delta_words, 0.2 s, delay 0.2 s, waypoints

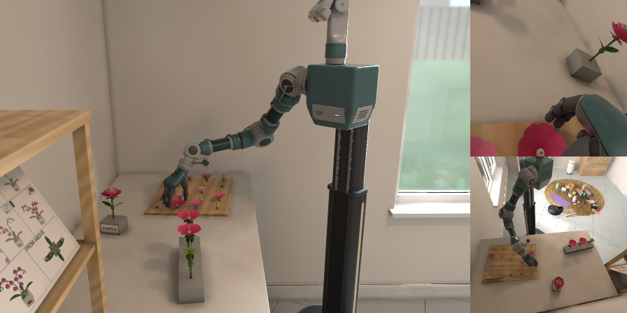R -245 683 1665, -1 100 -1, -65 -1 -76, 82, tips 14 -2 124, 24 94 125, 7 95 125, -10 41 66, -21 39 60. Base. Camera 727, 0 28 96, 100 0 0

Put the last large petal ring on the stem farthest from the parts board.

R down 2 tipright 1 close 12t501506500i500493500m500492500r500500500l499501499 B500500500
